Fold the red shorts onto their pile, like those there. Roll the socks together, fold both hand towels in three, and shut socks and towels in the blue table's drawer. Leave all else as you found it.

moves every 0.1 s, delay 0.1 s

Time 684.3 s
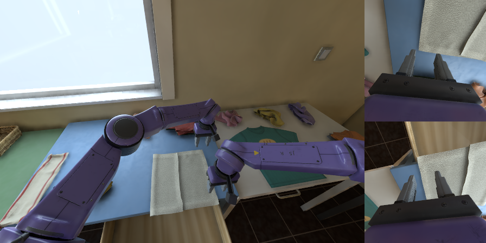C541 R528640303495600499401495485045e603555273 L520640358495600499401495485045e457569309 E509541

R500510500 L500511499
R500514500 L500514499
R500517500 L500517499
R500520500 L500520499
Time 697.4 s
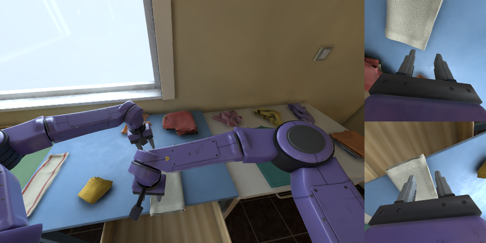C541 R469635294490599501401490507045e556560292 L456635348511599502407511464045e388565293 E509541

R512501499499522499500 L518501504497479502500
R511501499500522500503 L517501503498479502500
R511501499500522500500 L516501503498478502500
R511501499500522500500 L516501502498478502500
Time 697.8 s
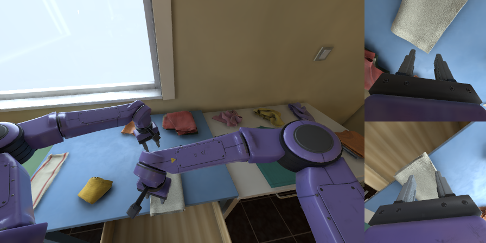C541 R473636294491600502405490531048e559559292 L461635349508600501418508443045e393565297 E509541

R510501499500522499500 L515502502498478502500
R510502499500521499500 L514502502498479501503
R509502499499521499500 L513502503498479501500
R508502498499521500500 L512502502497479501500
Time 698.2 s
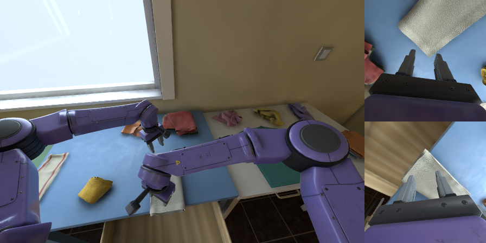C541 R476636293492600505416491553048e561559291 L466636350506600501434505425048e398565300 E509541

R508502498499522500500 L511502502497479502500e512504508
R508503498500522500500 L510503502497479502500
R507503499500522499500 L509504502498479502500
R506503498500522499500 L508504502498478502500
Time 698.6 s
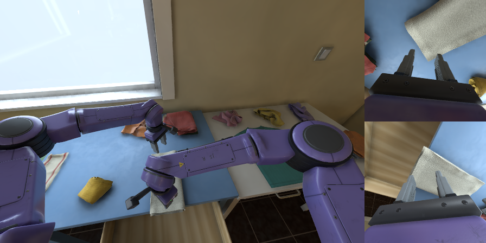C541 R478637293493600506431491572048e563560291 L469637351504600499454501411048e401566302 E509541

R506503498500522499500 L508504501498478502500
R505504498500521500503 L507504501498478502503
R505504498500521500500 L506504500497479502500
R505505498499521500500 L505505500497479502500
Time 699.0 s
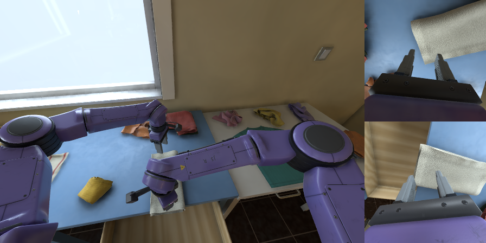C541 R480638293496600507450492586051e564560292 L472638351503600497476498403051e405566304 E509541

R504505498499522499500 L504505500497479502500
R503506498499522499500 L503506500498479502500
R502506497500521499500 L503506500498480502500
R502507497501519500500 L502508500497481502500
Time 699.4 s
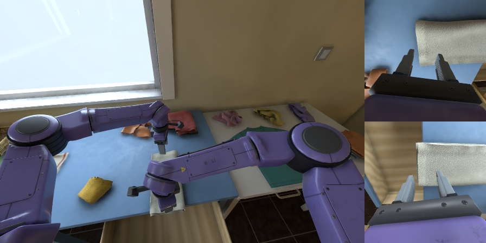C541 R481640292498600507472493596051e563561292 L473640351501600494499494400051e407567305 E509541

R501513497503513501500 L501514500495487501500
R501520499506507501500 L500521500494492500500
R500523499506503501500 L500524500494497499500
R500521500505501501500 L500521500495499499500
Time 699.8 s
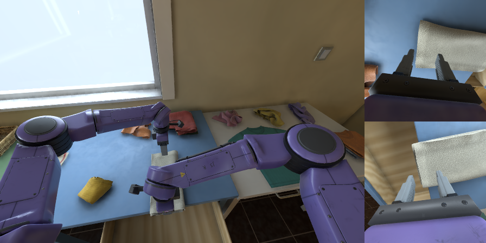C541 R482644291498599511486489598051e562563293 L474644351501599489514489402051e409570307 E509541

R500514500503500501500 L500514500
hold
hold
hold
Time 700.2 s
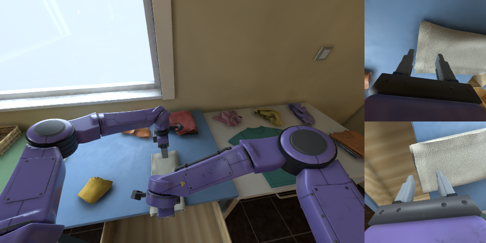C541 R482649291498599514486486598051e561565293 L474649351502599486514486402051e410572307 E509541

hold
R500502500 L500502500
R500504500 L500504500
R500508500 L500508499
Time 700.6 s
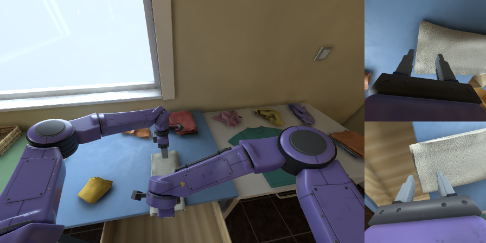C541 R482649291498599514486486598051e561565293 L474649351502599486514486402051e410573308 E509541

R500510500 L500510499
R500513500 L500513500
R500515500 L500514500
R500515500 L500515500
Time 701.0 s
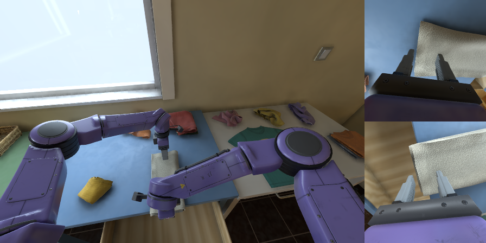C541 R482652291498599514486486598051e561566293 L474652351502599486514486402051e410574308 E509541

R500514500 L500514500
R500511500 L500511500
R500509500 L500509500
hold
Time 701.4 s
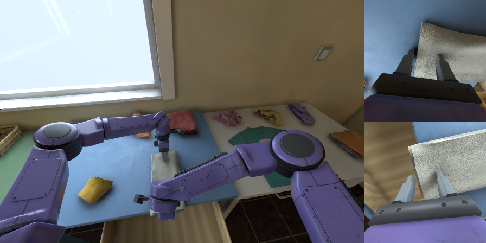C541 R482657291498599514486486598051e560569294 L474657351502599486514486402051e411576308 E509541

hold
hold
R500502501501500500495 L500504498499500500495
R500502503502500500489 L500504497498500500489
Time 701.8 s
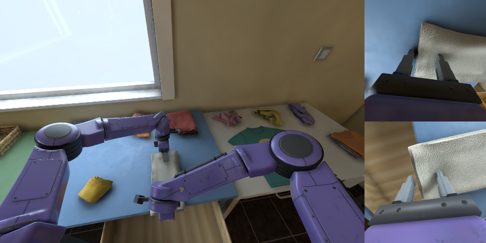C541 R482657292497599515486485598047e559569294 L474657352502599486514486402052e411576309 E509541

R500502503502500500500 L501504495497500500500
R500503504502500500490 L500503496496500500490
R500502505503500500490 L500503496496500499490
R500503504504500500496 L499504497495500499495
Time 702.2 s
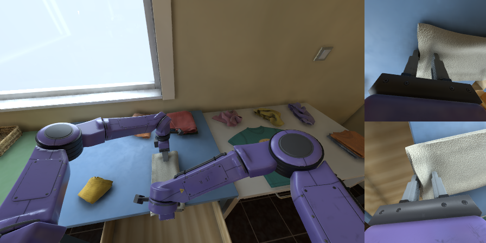C541 R481657293497598519486481597031e559569294 L474657350503598482514481403031e411577309 E509541

R499503505505500500500 L500504496495500499500
R499503505505500500494 L500504496494501499493
R500502506506500501500 L500504495493501499500
R500502505507500501495 L500504497493500499495
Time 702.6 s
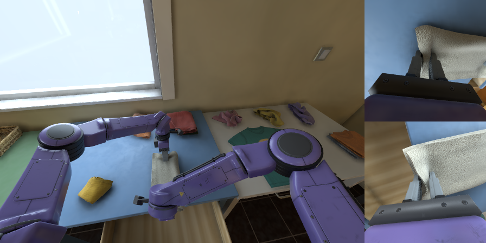C541 R481657294497597525487475596022e558568294 L474657349504597476513475404021e412578309 E509541

R500502506508500501500 L500504496492500499500
R500503506508500501494 L500504496492500499495
R500503506 L500503496493500500500
R500503505503500500493 L499503497496500500492
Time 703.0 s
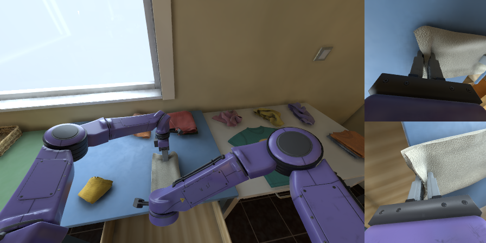C541 R481657295495594532487467594014e557566294 L474657348505595468513467406015e414579310 E509541

R500503506
L499504499499500500494
L499504499500500500494
L499504499500500501495
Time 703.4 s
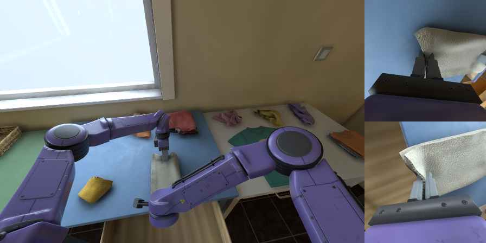C541 R481656296495594533487466593009e556566294 L474656347505594466513466407010e414579310 E509541

L499504499500500501495
L499504500499500501495
hold
hold
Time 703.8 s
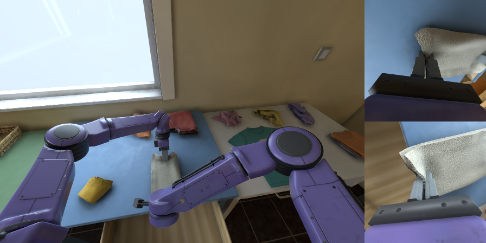C541 R481656296495594533487466593009e556566294 L474656347505594466514466407010e415579310 E509541

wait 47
R500502503 L499502500
R500500503 L499500500
R500496503 L499497500
R500493502 L499494499500500500500
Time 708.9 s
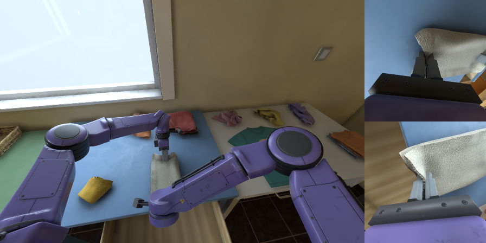C541 R481656296495594533487466593009e556566294 L474656347505594466514466407008e415578310 E509541

R500489501501500500500 L499490499
R500487500 L500487499
R500486500 L500486499
R500487500 L500487500
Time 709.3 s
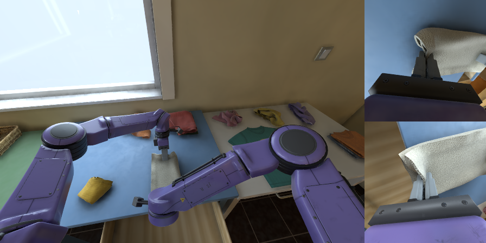C541 R481653296495594534487466593008e557563293 L474653346505594466514466407008e414576309 E509541

R501490500 L500490500
R500492500 L500492500
hold
hold
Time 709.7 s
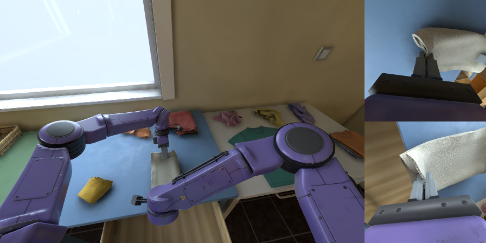C541 R481650296495594534487466593008e558561292 L474650346505594466514466407008e413575309 E509541

hold
hold
R501495500 L500495501
R501490499 L500490502
R501485498 L500485502
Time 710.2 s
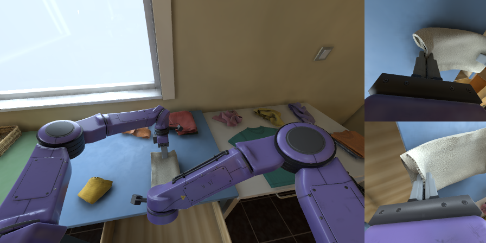C541 R481649296495594534487466593008e558561292 L474649346505594466514466407008e413575309 E509541

R502483497500499500500 L501483501500499500500
R508485496499495500500 L502484499500495500500
R517488496499491500500 L503487496501491500500
R525492496499488500500 L505492493501487500500
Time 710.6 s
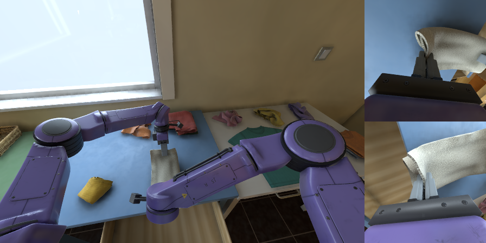C541 R482644296495594534485466593008e560559291 L474644347505594466515466407008e413572309 E509541

R530495497499487500500 L506495491501486501500
R532498497498487499500 L506498490501485501500
R532499498498486499500 L506499489501485501500
R531500498498486499500 L506500488502484500500
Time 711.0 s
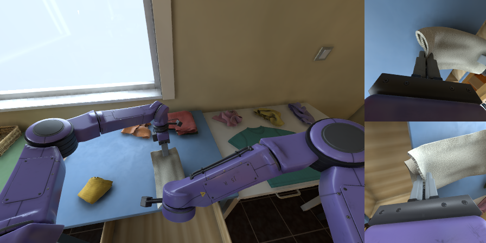C541 R492642294490595531472467590008e575556288 L476642344510595469530467410008e408572307 E509541

R530500499499485499500 L507500488502484501500
R530500498499486499500 L507500487502484501500
R530500499499485499500 L508499487501484501500
R531500500498486499500 L508500486501484501500
